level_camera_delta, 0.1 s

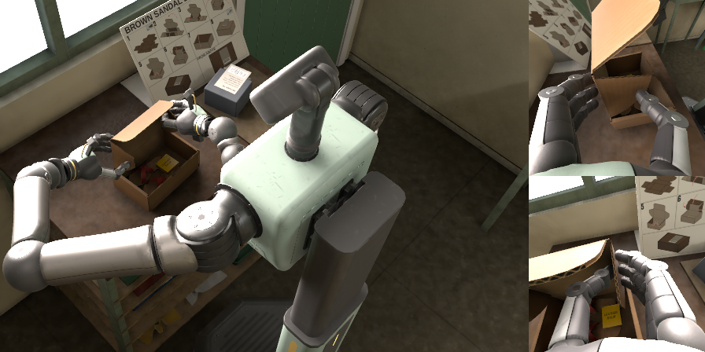R -165 1330 1148, -68 43 59, 69 12 71, 0, tips 0 -8 145, 23 6 146, 0 8 146, -23 11 146. L -289 1342 1001, 62 43 65, 65 19 -74, 56, tips 0 38 145, 23 -36 146, 0 -35 146, -23 -36 147. Base. Camera 2348, 7 81 58, 100 -8 0

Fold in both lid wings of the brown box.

R505511496500486501500t500499500i500501500m500501500r500501500 L502500501500500500499t500499499i500500500m500500500r500500500
